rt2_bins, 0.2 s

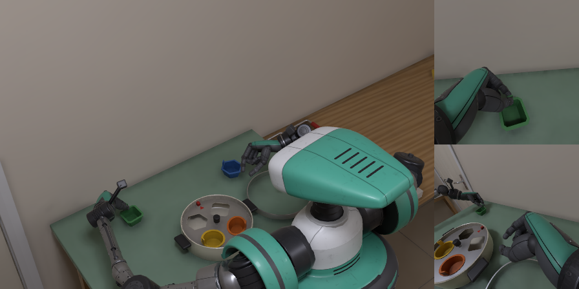R 500 -131 968, -21 75 -63, 93 35 11, 5, tips 15 32 124, 16 62 126, 6 43 74, -10 40 66, -21 39 60. L 665 242 900, 7 -64 -77, -99 -11 0, 0, tips 15 -40 125, 16 -56 126, 7 -44 74, -10 -40 66, -21 -39 59. Base. Camera -604 763 2286, 62 -44 -65, -59 -81 -2

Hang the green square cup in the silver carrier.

0 153 106 136 136 132 107 241 128 128 128 128 128 128 128 128 128 128 128 128 128 128 128 128 128 128 128 128 128 255 129 125 126 128 130 126 128 128 128 128 128 128 128 128 127 128 128 128
